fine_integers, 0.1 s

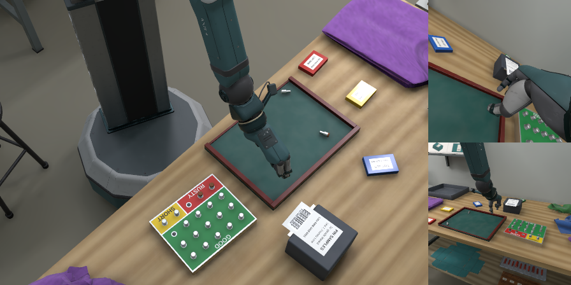R 662 212 77, 7 15 -99, 99 14 9, 23, tips 15 21 124, 15 73 125, 6 43 74. Camera 1164 -145 1133, -50 19 -84, 38 93 -1
66232,21173,7696,-20152,-23370,-2418,2252,1506,2058,12430,1506,7297,12532,589,4324,7381

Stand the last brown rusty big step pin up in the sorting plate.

63747,28228,7226,-17561,-26123,-1173,2242,1499,2003,12440,1502,7203,12527,629,4304,7350
